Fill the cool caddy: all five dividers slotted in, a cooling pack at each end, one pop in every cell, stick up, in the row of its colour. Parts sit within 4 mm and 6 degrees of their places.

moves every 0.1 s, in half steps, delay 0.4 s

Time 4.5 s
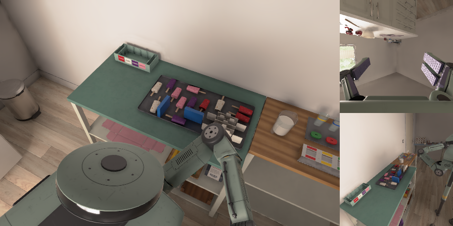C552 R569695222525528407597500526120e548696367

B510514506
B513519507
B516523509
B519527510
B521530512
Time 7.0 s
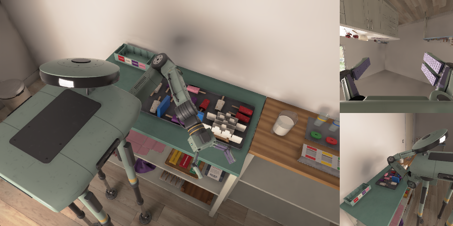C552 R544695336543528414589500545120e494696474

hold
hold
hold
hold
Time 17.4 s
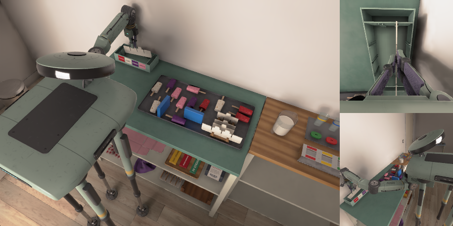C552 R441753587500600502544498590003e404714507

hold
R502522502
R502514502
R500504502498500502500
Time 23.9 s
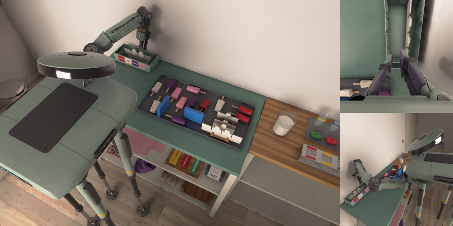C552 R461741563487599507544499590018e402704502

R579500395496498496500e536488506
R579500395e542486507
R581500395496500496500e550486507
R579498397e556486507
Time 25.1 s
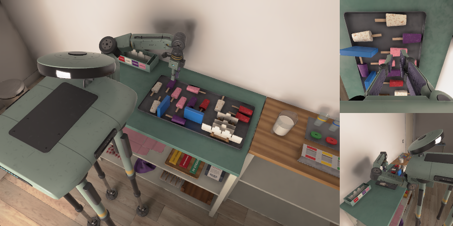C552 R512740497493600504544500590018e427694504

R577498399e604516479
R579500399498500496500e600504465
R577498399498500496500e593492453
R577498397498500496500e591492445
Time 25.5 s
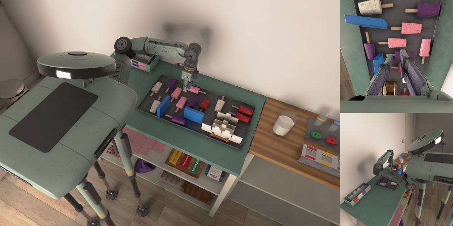C552 R530739472495600503543500590018e454696502

R579498397498500496500e601514443
R577500401498500496500e597524441
R571510409498498496500
R561522421498498496500
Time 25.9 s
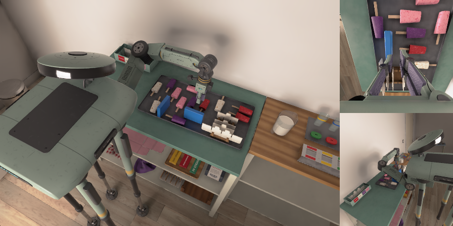C552 R545739453497600502543500590018e470696495

R539538450
R518550480
R506542498e502516508
R500526502e496506508
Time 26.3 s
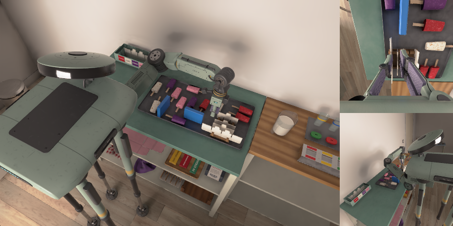C552 R562740431498600501543500590018e491699482

R500510502
hold
hold
hold
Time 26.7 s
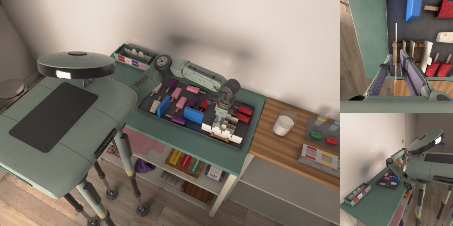C552 R567749424499600500542500591018e496703478

R500510500500502498496
R500522500
R500532500
R500534500
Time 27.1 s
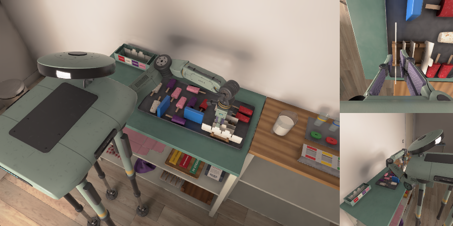C552 R567750424500600500543500591018e496703478

R498528498
R500516498
hold
R500502500
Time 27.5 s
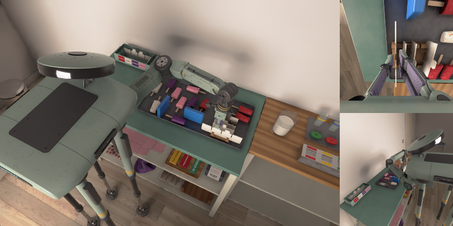C552 R567756424500600500543500590014e497706480

R500500500500500500486
hold
hold
hold
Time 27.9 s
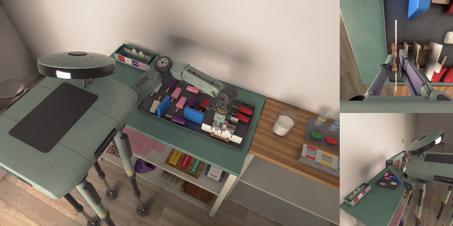C552 R567758424500600500543500590014e497708480

hold
hold
hold
hold
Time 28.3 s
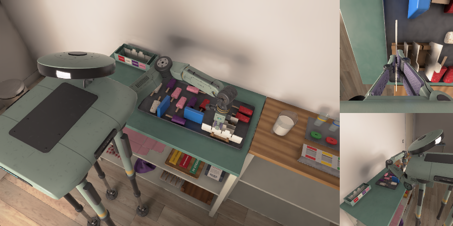C552 R567758424500600500543500590002e497708480

R500484500
R500466502e496478494
R496434504e492464490
R490412512e484456492
R470414538
R447430565
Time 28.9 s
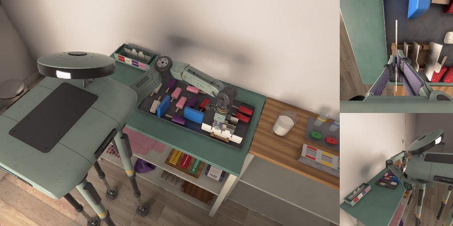C552 R567757424500600500543500590002e497707480

R429456585
R419478595e411494569
R417494597e403502567
R417498601e401510563
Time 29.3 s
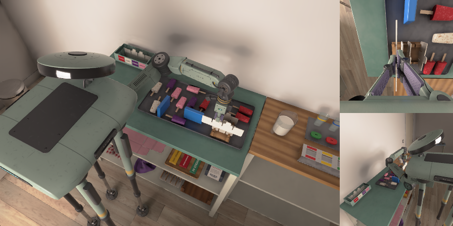C552 R563739429501600500543500590002e489698483

R417500599e401516555
R419500597e401516547
R417500601e399520541
R417498601500502502500e400524535
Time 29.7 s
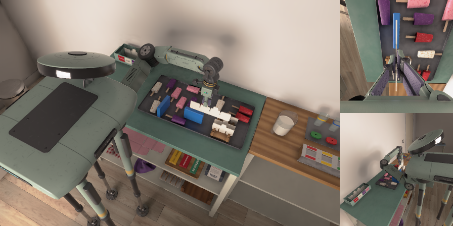C552 R548734447501600500543500590002e474698494

R417498599e396514523
R417500599e390496509
R419498597e396500503
R419498597e400498495
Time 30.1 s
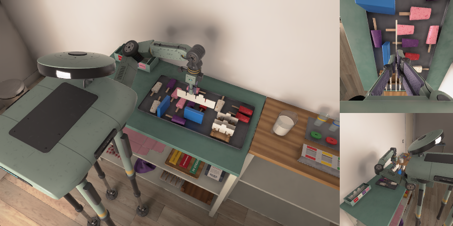C552 R528734470501600500543500590002e447703506

R419498599e404496489
R419498599e414504487
R419498599e418496479
R419498599e426494477
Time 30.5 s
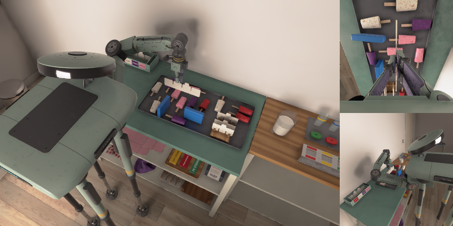C552 R510733491501600499544500590002e424703507

R419496595e440500481
R419498595e446496479
R421498597e454488475
R419496599e464494482
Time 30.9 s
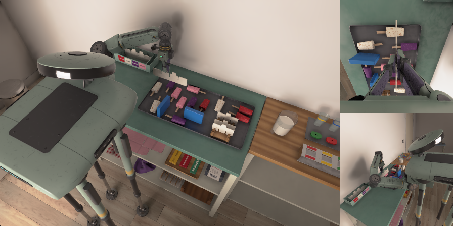C552 R493733512501600499544500590002e406703503

R417498599e474508492
R421500597e484512498
R421500597e492510500
R421498597e500508502
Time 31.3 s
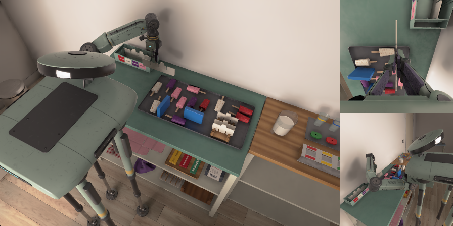C552 R478733530500600499544501590002e398702500

R421498599502502502500e510504504
R423500595e522498510
R429510589
R439522575
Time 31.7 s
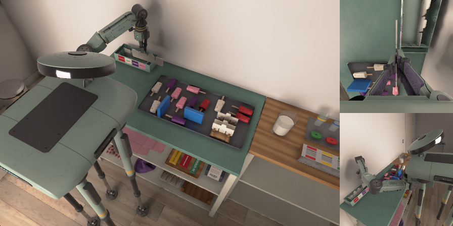C552 R460732551501600499544501590002e394704499

R461540550
R486548522
R500540506
R502526502
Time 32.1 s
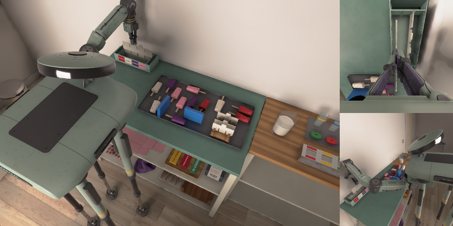C552 R441733573500600499545501589002e399706502

R502512500
hold
hold
R502500500
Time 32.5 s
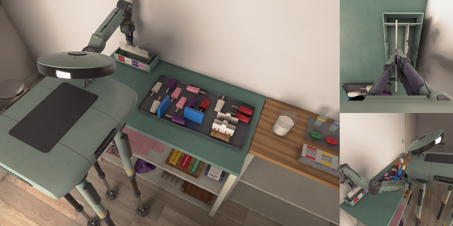C552 R437741578500600500545501589002e398710503

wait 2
R500504500502500498500
R502510500e490500496
R502512500
R500508498
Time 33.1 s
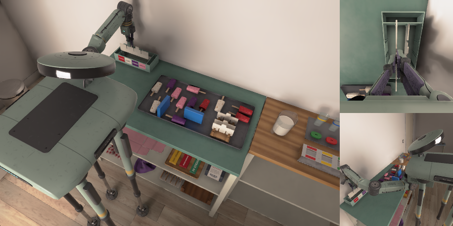C552 R437743578500600500545500589002e397711503

R498506498
R498502500
hold
hold
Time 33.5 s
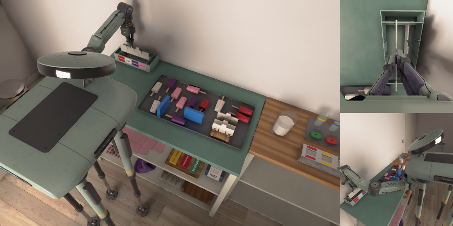C552 R438744578500600501545499589002e396711502

R500504500
R500510500
R500520500
R500530500
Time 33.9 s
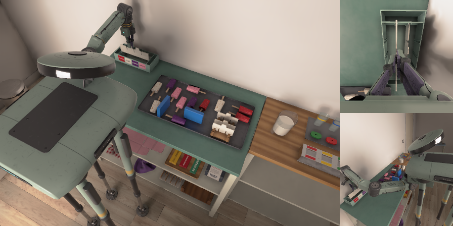C552 R437745578500600501545499589002e395712502

R500540500
R500544500
R500542500
R500534500e492514500
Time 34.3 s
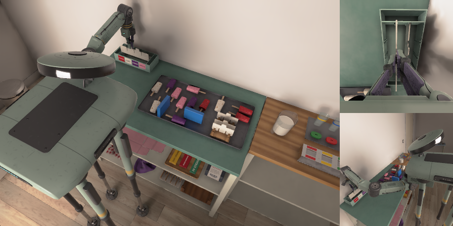C552 R437747578500600501545499589002e395713502

R500524500e494506498
R500514500
R500506500
hold
